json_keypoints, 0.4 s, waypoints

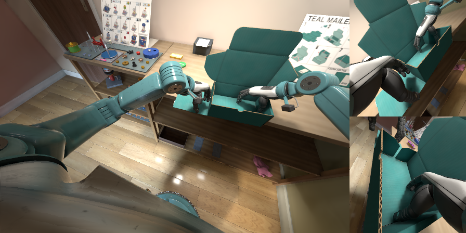R 647 -139 817, 1 0 -100, 52 85 1, 78, tips 16 1 125, 21 94 125, 5 94 125. L 543 57 852, 3 -25 -97, -95 28 -10, 60, tips 15 -9 124, 21 -84 125, 4 -84 125. Base. Camera 186 31 1230, 54 23 -81, 40 -92 0
{"right": {"points": [645.8, -138.8, 936.6, 621.0, -180.4, 816.3, 672.6, -96.7, 816.9], "thumb": [15.7, 0.5, 124.5], "index": [20.9, 93.7, 125.4], "middle": [4.9, 94.0, 124.7]}, "left": {"points": [538.6, 87.7, 967.8, 504.4, 68.5, 847.6, 580.6, 46.3, 855.9], "thumb": [14.8, -9.3, 124.2], "index": [20.9, -83.8, 124.9], "middle": [3.7, -84.3, 125.4]}, "base": [0.0, 0.0, 0.000]}

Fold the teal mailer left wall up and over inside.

{"right": {"points": [645.0, -145.0, 920.7, 619.0, -186.6, 800.5, 671.1, -102.0, 801.0], "thumb": [14.7, -0.4, 124.5], "index": [20.9, 93.9, 125.4], "middle": [4.4, 93.6, 125.1]}, "left": {"points": [470.8, 105.4, 939.3, 459.7, 62.7, 820.8, 536.0, 56.6, 842.6], "thumb": [14.7, -9.3, 124.2], "index": [21.1, -85.2, 126.0], "middle": [4.6, -84.7, 125.5]}, "base": [-0.1, 0.2, 0.001]}
